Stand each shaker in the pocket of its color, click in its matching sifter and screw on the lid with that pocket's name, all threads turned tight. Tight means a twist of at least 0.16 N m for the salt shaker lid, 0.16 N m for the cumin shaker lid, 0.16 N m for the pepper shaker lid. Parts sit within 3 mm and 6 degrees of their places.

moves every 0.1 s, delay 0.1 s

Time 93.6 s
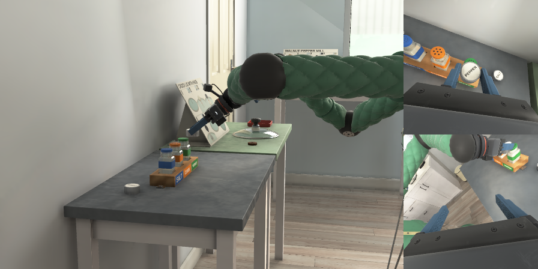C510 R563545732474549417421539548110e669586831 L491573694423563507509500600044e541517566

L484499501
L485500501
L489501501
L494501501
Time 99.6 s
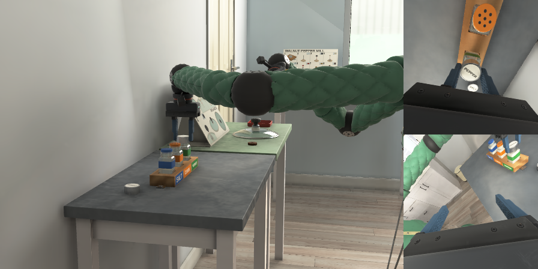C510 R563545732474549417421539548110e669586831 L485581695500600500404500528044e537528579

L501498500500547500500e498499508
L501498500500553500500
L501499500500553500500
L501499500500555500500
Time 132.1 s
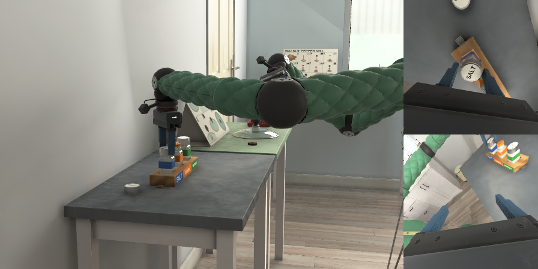C510 R563545731474549417421539548110e669586831 L474582649500600500445500583055e549531546

L501498501500448500500
L501498501500448500500
L502498501500450500500
L502498500500458500500e497503506
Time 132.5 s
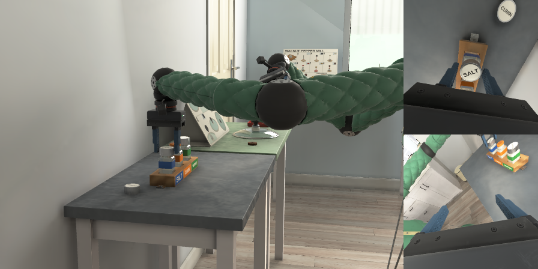C510 R563545731474549417421539548110e669586831 L474582649500600500402500521055e549531547

L502498500500469500500
L501498500500483500500
hold
hold
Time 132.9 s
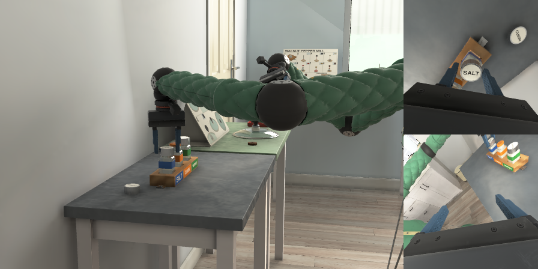C510 R563545731474549417421539548110e669586831 L474582649500600500402500482055e549532547

L501498501500501500460
L501498501500500500460
L502498500500500500460
L502498500500500500460
L502498500500500500490
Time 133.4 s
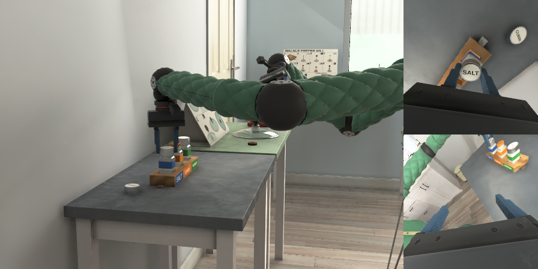C510 R563545731474549417421539548110e669586831 L474582649501600500402501482044e549532547

L502498500499500500490
L502498500499503500490
L502498500500513500500
L501499500500525500500
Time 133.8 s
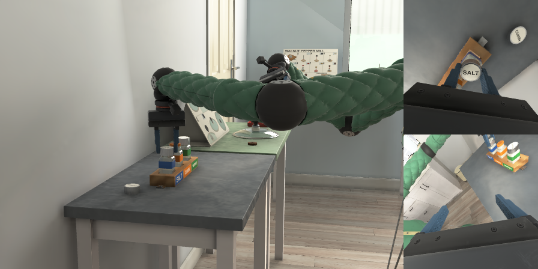C510 R563545731474549417421539548110e669586831 L474582649500600500401500484043e549532547

L501499500500537500500
L501499500499545500500e496497507
L501499500499548500500
L501499500500549500500
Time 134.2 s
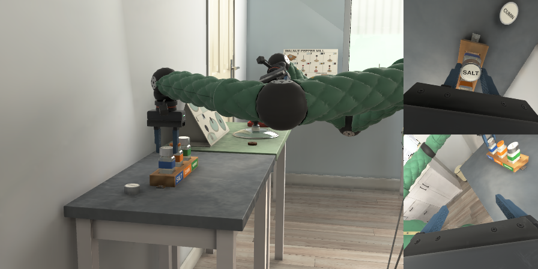C510 R563545731474549417421539548110e669586831 L474582649500600500406500533043e549531547

L501499500500549500500
L501499500500548500500
L501499501500549500500
L501499501500548500500
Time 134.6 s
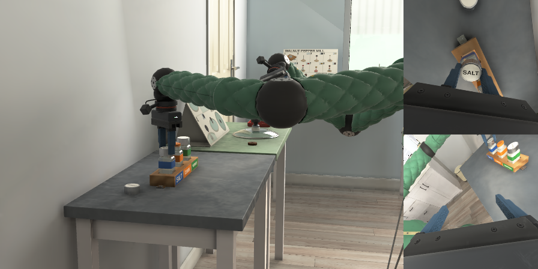C510 R563545731474549417421539548110e669586831 L474582649500600500451500587043e549531547

L501499501500548500500e497500506
L501499501501549500500
L501499501501549500500
L502499501500546500500
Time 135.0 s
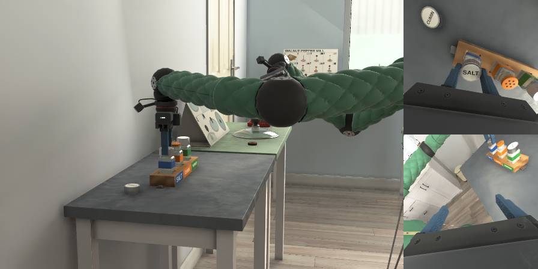C510 R563545731474549417421539548110e669586831 L474582649500600500522500598043e549530547

L502499501500540500500
L502499501500530500500e496499507
L502499501500516500500
hold
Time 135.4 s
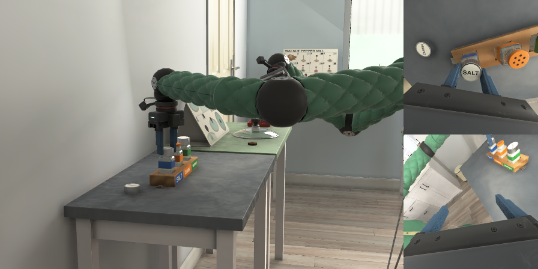C510 R563545731474549417421539548110e669586831 L474582649499600500571501571043e549529546

hold
L501498500500500500500
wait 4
L502498501500500500522
hold
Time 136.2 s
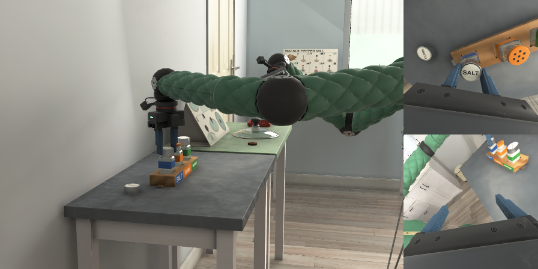C510 R563545731474549417421539548110e669586831 L474582649499600500574501568043e549529546

hold
hold
L501498500
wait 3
L501490500500501500500
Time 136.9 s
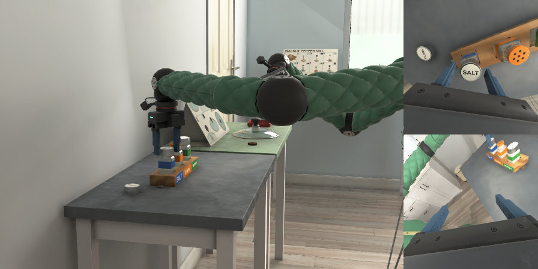C510 R563545731474549417421539548110e669586831 L474582649499600500574500568065e549529546

L500481499
L497473492501500501500
L494471484501498502500
L492479481503495506500
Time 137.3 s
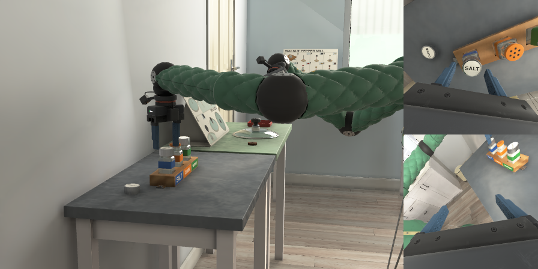C510 R563545731474549417421539547110e669586831 L473576647499600500574500567065e550527545

L491489483506492511500
L490497484507490514500
L490500485507490514500
L490503486507490513500
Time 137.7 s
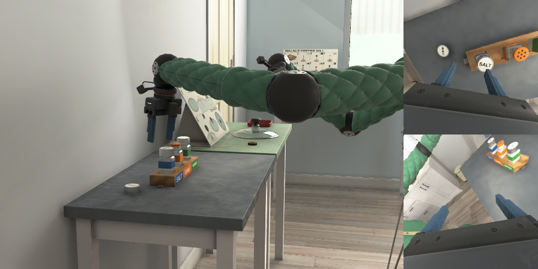C510 R563545731474549417421539548110e669586831 L468571639485599507566505575065e555526536

L490504485507489514500
L490505485507489514500
L490505486507490514500
L491506487508490514500
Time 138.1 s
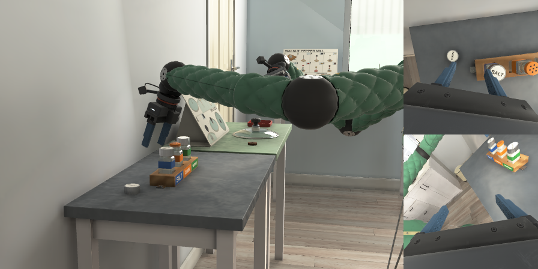C510 R563545731474549417421539548110e669586831 L463573633464593513552508585065e562528527

L491507486508490514500
L491508486507490514500
L491508488507490514500e509507491
L491509488507489514500e508506492
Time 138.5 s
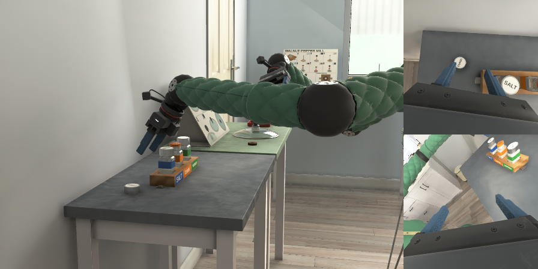C510 R563545731474549417421539548110e669586831 L459577627445582516537507592065e569531519

L492509489507489515500
L493511490507490514500
L493511491507491513500
L494511493505494510500
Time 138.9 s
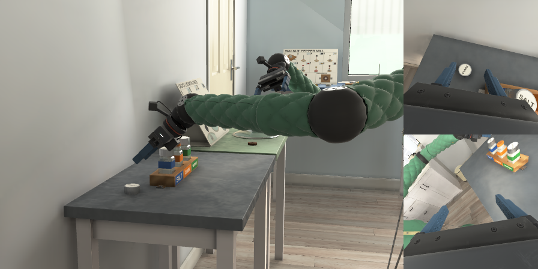C510 R563545731474549417421539548110e669586831 L455582622427567514521503598065e573534515

L495512496502496506500
L497508498
L499504500
L501500500
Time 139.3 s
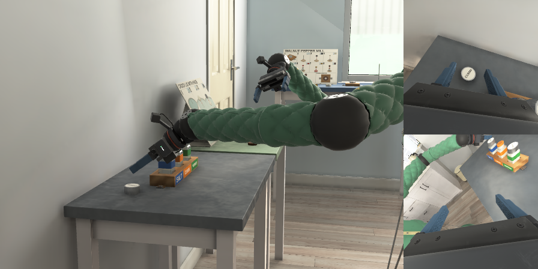C510 R563545731474549417421539548110e669586831 L452587620420559511514500599065e574537515

hold
hold
L501498500
L501499500
L499505501
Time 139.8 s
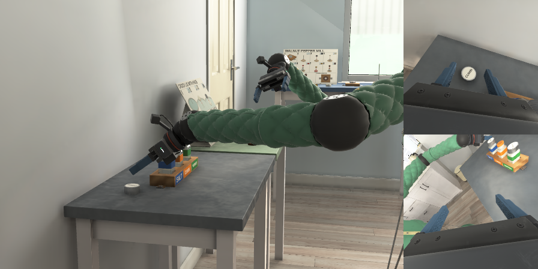C510 R563545731474549417421539548110e669586831 L452588620420559511514500599065e574537515

L497513503
L495522503
L495527502e491512512
L496522502e492508510
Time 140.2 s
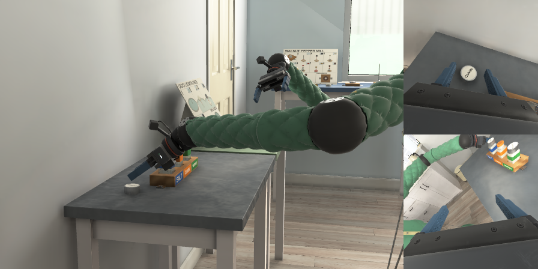C510 R563545731474549417421539548110e669586831 L450594620420559511514500599065e573540517

L497515501
L499507501
L500503501
hold
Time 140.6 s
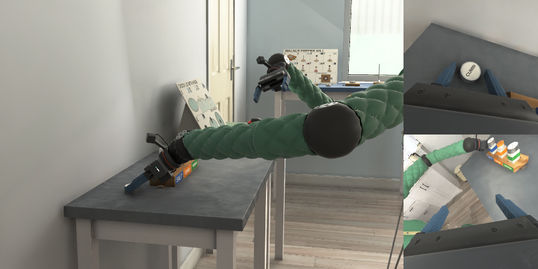C510 R563545731474549417421539548110e669586831 L449602621420559511514500599065e571542519

hold
L501498501501500500460
L501498501501500500460
L502498500500500501460
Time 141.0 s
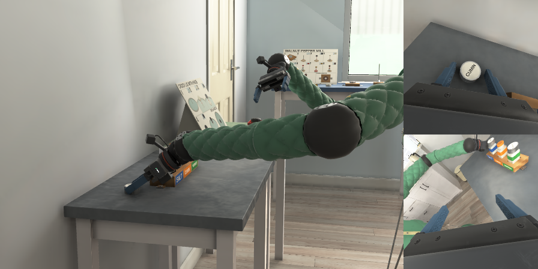C510 R563545731474549417421539548110e669586831 L448602621420559512514500599065e571542519

L502497500500500501460
L501497500500500500490
L501497500500500500490
L501498501500500500490
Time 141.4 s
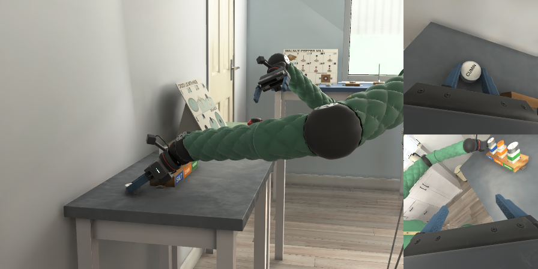C510 R563545731474549417421539548110e669586831 L448602621420559512514500599043e571542518

hold
hold
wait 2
L501488500
L502477500
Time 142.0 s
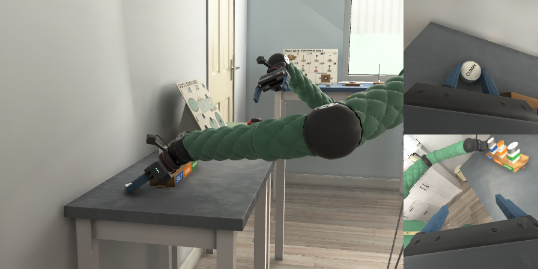C510 R563545731474549417421539548110e669586831 L448602621420559512514500599043e571542519

L504461503
L507451508
L513448516e493487505
L520452525
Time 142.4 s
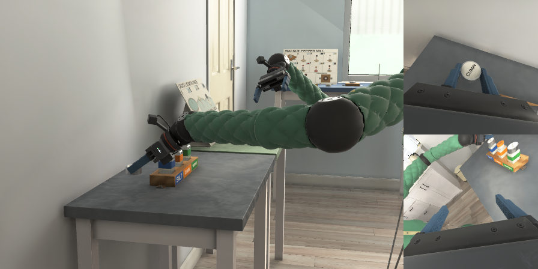C510 R563545731474549417421539548110e669586831 L450585623420559512514500599043e572539517

L526461533
L530469538
L532479541e483501519
L534484544e481502522
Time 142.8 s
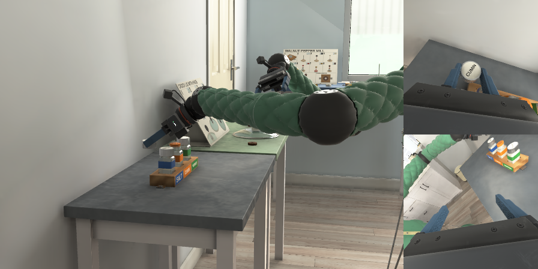C510 R563545731474549417421539548110e669586831 L462570637420559512514500599043e569535520

L535490545e479504526
L535496545
L534501546
L533505545
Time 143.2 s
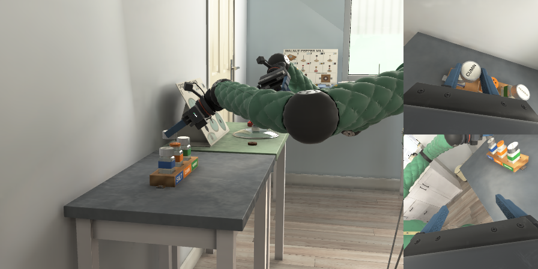C510 R563545731474549417421539548110e669586831 L476568656420559512514500599043e562536528

L526509537e481511531
L518510527
L510507516
L504504506
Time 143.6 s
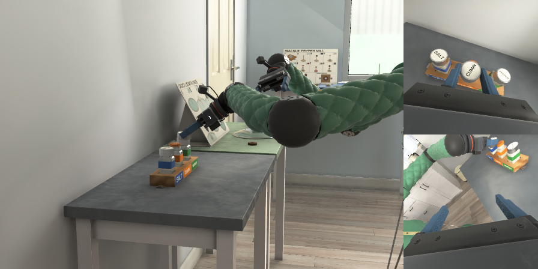C510 R563546731474549417421539547110e669586831 L486572670420559512514500599043e555540539

hold
L501499501
hold
hold
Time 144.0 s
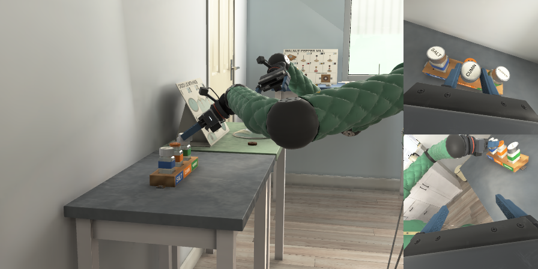C510 R563545731474549417421539548110e669586831 L486573671420559512514500599043e554541541

L501498500
hold
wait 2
L494498501
L487498502
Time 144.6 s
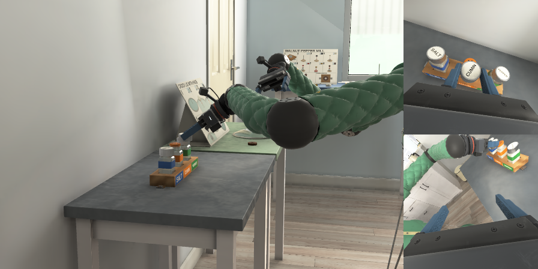C510 R563545731474549417421539548110e669586831 L486573671420559512514500599043e554541541

L484499502
L485500502
L489500501
L493501501
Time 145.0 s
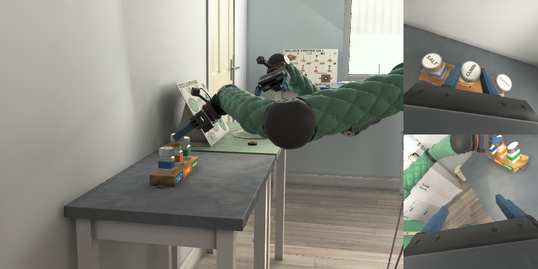C510 R563546731474549417421539548110e669586831 L479574672420559512514500599043e553542542

L498502501
L500504501
L501504500
L501505500
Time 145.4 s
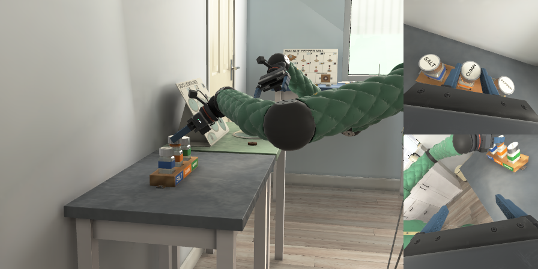C510 R563545731474549417421539548110e669586831 L477576672420559512514500599043e553543543

L502505500e498501504
L502505501
L501504500
L501504500
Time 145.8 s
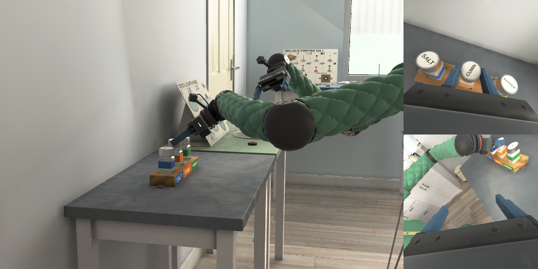C510 R563545731474549417421539548110e669586831 L478578672420559512514500599043e553543543

hold
hold
L501500500500500500513
hold
hold
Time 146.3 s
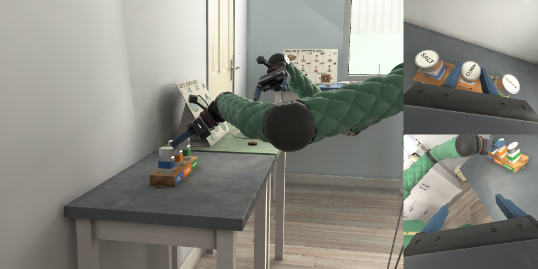C510 R563545731474549417421539548110e669586831 L477579672420559512514500599043e553544543

hold
L502498501499498498500
L502498501499495493500
L502498501499492489500
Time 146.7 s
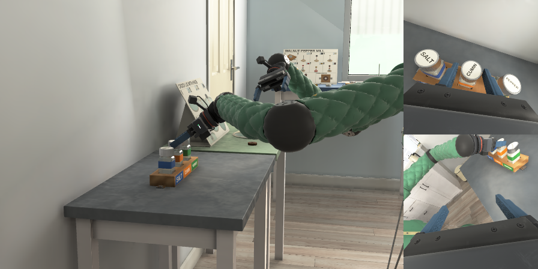C510 R563545731474549417421539548110e669586831 L477580672421560510513500599056e553544544

L501498500499490486500
L501498499500489484500
L502498500500489483500
L502499499501489483500
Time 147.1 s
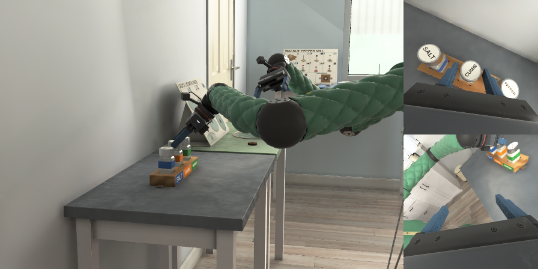C510 R563546732474549417421539548110e669586831 L477580672433574500500500600056e549543550

L502498500502489484500
L502498499502489484500
L502498500502489484500e491499520
L502499500503489484500
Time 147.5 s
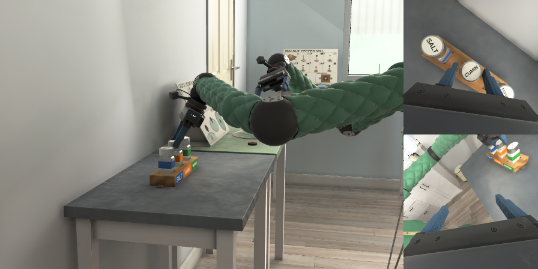C510 R563545731474549417421539548110e669586831 L478580671454588493483500599056e546542557

L502499500504489484500
L502500501505489484500
L502499500506489485500
L502499500506489485500
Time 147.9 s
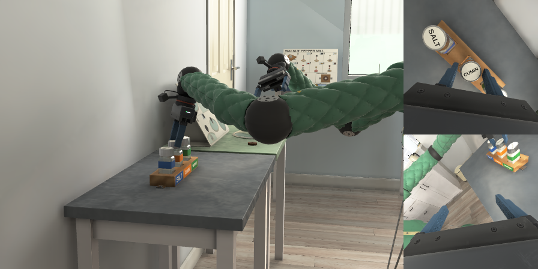C510 R563545732474549417421539548110e669586831 L478580672478597492467500595056e544543562

L502499500506489485500
L502499501506482489500
L502499500503469496500
L502498500501460499500
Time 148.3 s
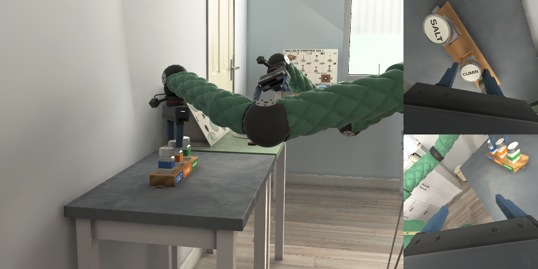C510 R563545732474549417421539548110e669586831 L479581672499600499449500586056e543545565

L501498500500458500500
L501498500500458500500
L501499500500457500500
L501499500500466501500
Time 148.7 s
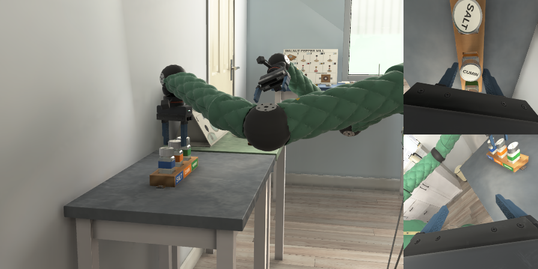C510 R563545732474549417421539548110e669586831 L479580672501600500409501542056e544548565

L501498500500484501500
hold
hold
L501498501500501500460
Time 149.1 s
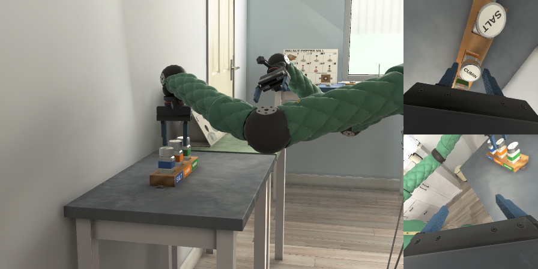C510 R563545731474549417421539548110e669586831 L479581672500600500401500512056e544549565

L501498501500500500460
L501498500500500500460
L501499500500500500490
L501499500500507500490
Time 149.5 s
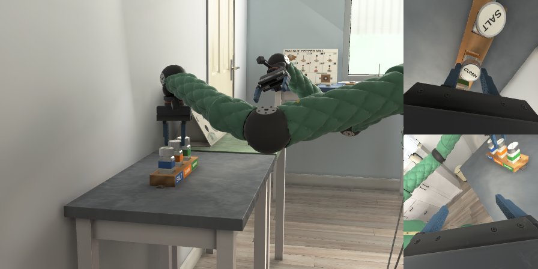C510 R563545732474549417421539548110e669586831 L479580672500600500401500513044e544549566

L501499500499520500490
L501499500500534500500
L501499500500545500500
L501499500500552500500
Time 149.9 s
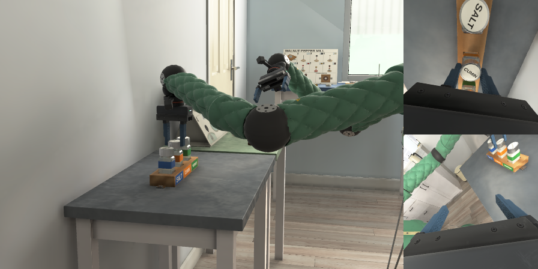C510 R563545732474549417421539548110e669586831 L479581672500600500412500547044e544548565

L501499500500553500500
L501499500500554500500
L501499500500555500500
L501499500500554500500
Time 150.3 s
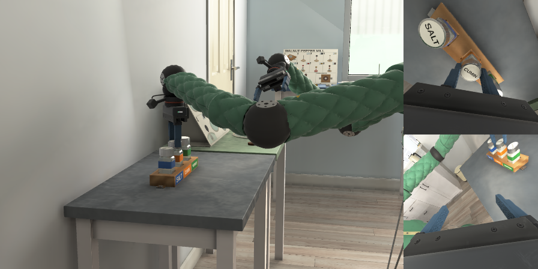C510 R563545731474549417421539548110e669586831 L479581672500600500472500596044e543546565

L501499500500555500500e497492504
L501499500500554501500
L501499500500553501500
L501499500500554500500
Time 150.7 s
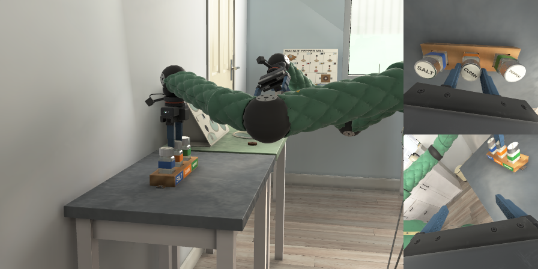C510 R563545732474549417421539548110e669586831 L479581672500600500550500586044e543542564

L501499500500554500500
L501499500500555501500
L501499500500554501500
L501499500500554500500
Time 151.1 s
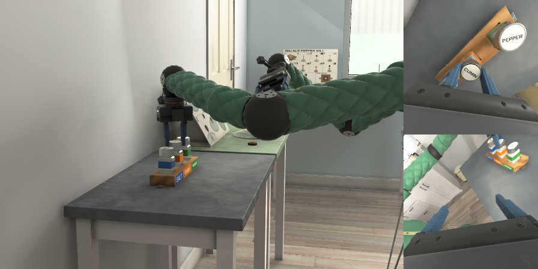C510 R563545732474549417421539548110e669586831 L479581672500600500597500524044e543540563

L501499500500555500500
L501499500500555500500
L501499500500554500500
L501499500500554500500
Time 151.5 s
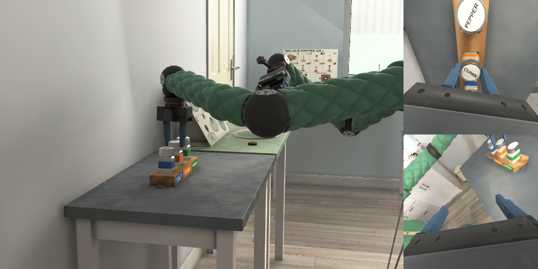C510 R563545732474549417421539548110e669586831 L479581672500600500585500447044e543539563

L501499500500555500500
L501499500500553500500
L501499500500555500500
L501499500500554500500
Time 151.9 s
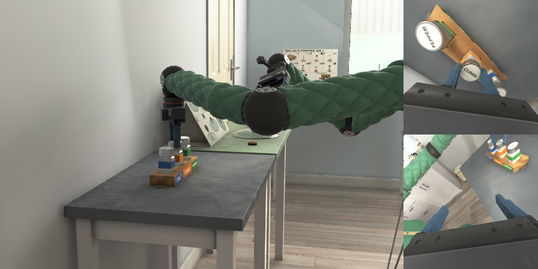C510 R563545731474549417421539548110e669586831 L479581672500600500520500402044e543537563

L501499500500554500500
L501499500500550500500
L501499500500541500500
L501499500500526500500
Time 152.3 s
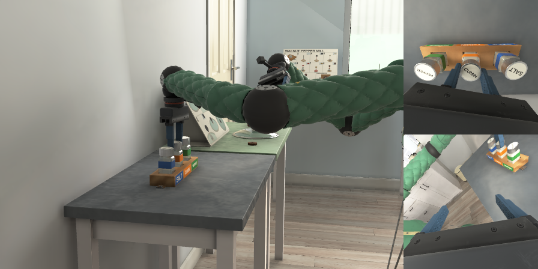C510 R563545731474549417421539548110e669586831 L479581672500600500447500415044e543536563

L501499500500512500500
hold
hold
L501499500500500500512
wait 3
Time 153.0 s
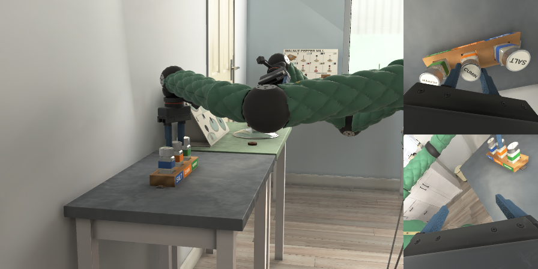C510 R563545732474549417421539548110e669586831 L479581672500600500434500425044e543536563

hold
hold
L501498501500498500500
L501498501500487500500e497501508
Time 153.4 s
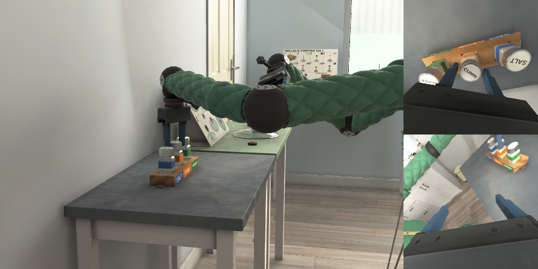C510 R563546731474549417421539548110e669586831 L479582672501600500434500425056e543536562

L502498500500475500500
L501498500500462500500
L501498500500452500500
L501498500500449501500
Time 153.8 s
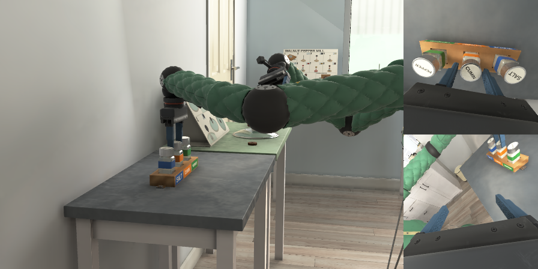C510 R563545731474549417421539548110e669586831 L479582672501600500472500404056e543536563

L501499500500448501500
L501499500500448500500
L501498501500448500500
L501497501500448500500e498503507
